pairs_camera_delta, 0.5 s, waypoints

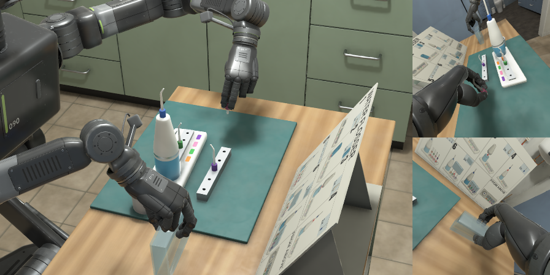R -67 167 1199, 4 80 59, 96 13 -25, 28, tips 15 23 124, 23 67 125, 6 67 125, -10 43 56, -22 42 51. L 53 -86 1541, -16 84 52, 7 -52 85, 4, tips 15 -38 124, 24 -56 125, 6 -57 126, -10 -41 57, -21 -40 52. Base. Camera 954, -4 -80 -60

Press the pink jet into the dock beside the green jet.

R: position x=+0 y=+0 z=-1 grip=-15 thumb thumb_x=+1 thumb_y=+15 thumb_z=-4 index index_x=-1 index_y=-7 index_z=-1 middle middle_x=+0 middle_y=-7 middle_z=-3 ring ring_x=+0 ring_y=-1 ring_z=+0 little little_x=+0 little_y=+0 little_z=+0 | L: position x=-25 y=-1 z=+12 rotation rx=-1.3 ry=-27.4 rz=-21.5 grip=-4 thumb thumb_x=+2 thumb_y=-21 thumb_z=-9 index index_x=-3 index_y=+11 index_z=-4 middle middle_x=-1 middle_y=+12 middle_z=-6 ring ring_x=-1 ring_y=-2 ring_z=-1 little little_x=+0 little_y=-1 little_z=-1 | base forward=+0 left=+0 turn_left=+0.0
